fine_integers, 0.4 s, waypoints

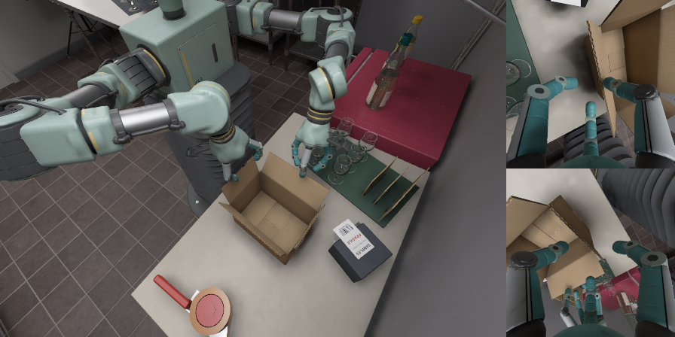R 396 -194 242, 1 21 -98, -35 92 19, 75, tips 0 -45 146, 39 22 147, -39 23 146. L 540 -79 198, 10 -34 -94, 19 -92 35, 45, tips 0 30 147, 26 -15 147, -27 -15 147. Base. Camera 667 -441 754, -37 41 -83, 80 60 -6
39568,-19421,24228,-5443,30254,3217,7469,0,-4532,14635,3928,2247,14655,-3941,2267,14641,54019,-7885,19768,27704,2892,943,4489,0,3033,14671,2644,-1533,14664,-2653,-1493,14670,0,0,0

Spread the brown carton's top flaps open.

39558,-19478,24220,-5442,30253,3223,7472,0,-4520,14633,3980,2268,14658,-3980,2236,14632,52767,-7826,19552,24760,-1122,-385,4500,0,2979,14641,2650,-1519,14626,-2580,-1472,14651,-18,-9,0
